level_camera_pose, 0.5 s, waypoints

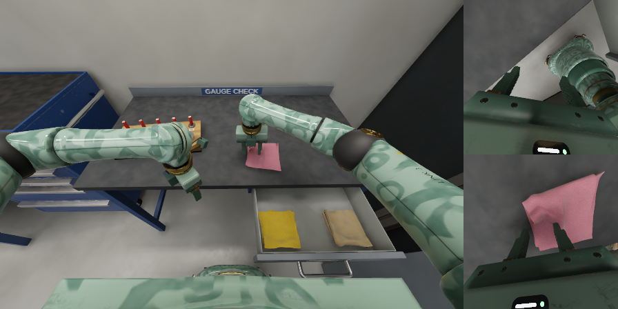R 83 492 402, 10 99 -2, 99 -11 -11, 48. L -132 448 222, 0 100 0, 64 0 -77, 80. Base. Head 0 52. Camera 1343, 0 79 62, 100 0 0
R521623350510599498599489489048 L467612305500600500564500423080 B500500500 E500500

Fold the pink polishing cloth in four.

R521627350511599499599489489048
